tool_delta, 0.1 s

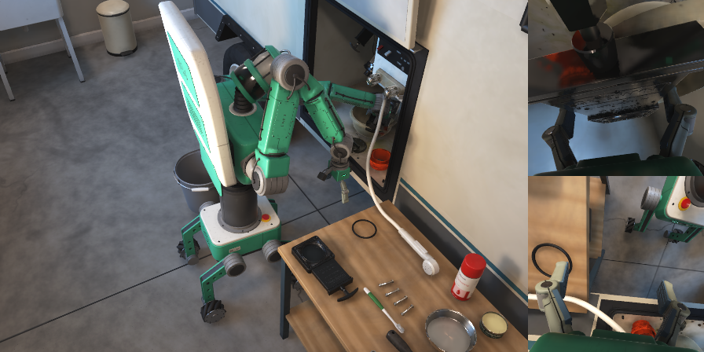R 255 1325 1308, 0 100 0, -39 0 92, 116. L 533 1390 1849, 25 76 61, -92 -1 39, 116. Base. Camera 2037, -1 69 72, 100 1 0

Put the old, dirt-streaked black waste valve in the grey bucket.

R500500500500500500500 L499500500501500500500 B500500500
